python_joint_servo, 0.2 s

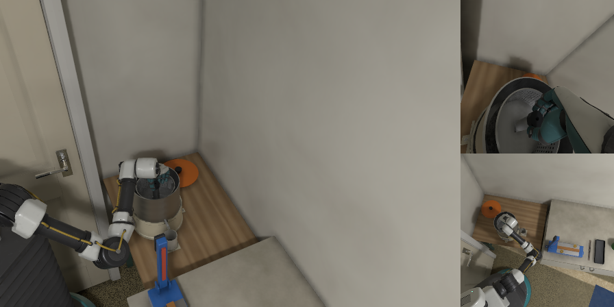R joints 11 48 111 48 -77 8, 479 -400 235, 0 0 -100, 99 16 0, 30, tips 15 23 125, 22 68 127, 4 68 126, -13 64 122, -28 66 109. Torso joints 397. Base. Camera -490 -912 1390, 73 16 -67, 28 -96 8
arm.servo_j([0.196, 0.845, 1.945, 0.840, -1.350, 0.136])
arm.gripper.move(0.030)
arm.move_thumb(0.015, 0.023, 0.125)
arm.move_index(0.022, 0.068, 0.127)
arm.move_middle(0.004, 0.068, 0.126)
arm.move_ring(-0.013, 0.064, 0.122)
arm.move_little(-0.028, 0.066, 0.109)
torso.move(0.397)
base.move(0.000, 0.000, 0.000)

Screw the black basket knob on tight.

arm.servo_j([0.194, 0.846, 1.946, 0.840, -1.350, 0.136])
arm.gripper.move(0.013)
arm.move_thumb(0.017, 0.049, 0.117)
arm.move_index(0.021, 0.054, 0.122)
arm.move_middle(0.004, 0.063, 0.123)
arm.move_ring(-0.013, 0.062, 0.122)
arm.move_little(-0.028, 0.064, 0.109)
